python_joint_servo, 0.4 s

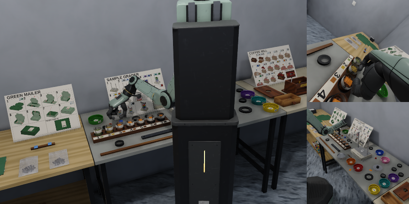R joints -42 28 68 44 -85 -77, 412 507 92, -7 13 -99, -49 86 15, 15, tips 22 33 129, 23 80 131, 8 52 89, -14 48 80. Torso joints 667. Base. Camera -1177 72 957, 90 11 -42, 9 -99 -6
arm.servo_j([-0.731, 0.497, 1.182, 0.773, -1.491, -1.342])
arm.gripper.move(0.015)
arm.move_thumb(0.022, 0.033, 0.129)
arm.move_index(0.023, 0.080, 0.131)
arm.move_middle(0.008, 0.052, 0.089)
arm.move_ring(-0.014, 0.048, 0.080)
torso.move(0.667)
base.move(0.000, 0.000, 0.000)

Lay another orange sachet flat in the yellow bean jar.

arm.servo_j([-0.737, 0.536, 1.137, 0.772, -1.484, -1.341])
arm.move_thumb(0.022, 0.032, 0.129)
arm.move_middle(0.008, 0.052, 0.090)
arm.move_ring(-0.014, 0.049, 0.080)
